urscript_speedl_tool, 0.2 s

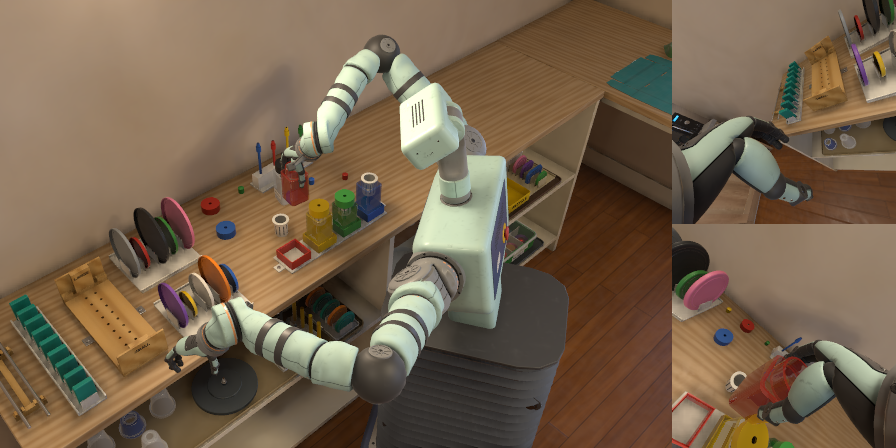R -105 1124 1390, 0 100 1, -56 -1 83, 50, tips 13 7 104, 21 69 105, 6 70 105. L -277 1160 834, 0 100 0, 99 0 -16, 60, tips 13 -3 104, 20 -75 105, 6 -76 105. Base. Camera 1361, 0 68 73, 100 0 0

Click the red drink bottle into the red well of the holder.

speedl(in_tool([0.124, -0.132, 0.048, 0.01, 0.01, -0.45]), a=5) # right
rq_move(142) # right
set_thumb([0.000, 0.000, 0.000]) # right
set_index([0.000, 0.000, 0.000]) # right
set_middle([0.000, 0.000, 0.000]) # right
speedl(in_tool([0.000, 0.000, 0.000, 0.00, 0.00, 0.00]), a=5) # left
rq_move(64) # left
set_thumb([0.000, 0.000, 0.000]) # left
set_index([0.000, 0.000, 0.000]) # left
set_middle([0.000, 0.000, 0.000]) # left
set_base([0.000, 0.000, 0.00])
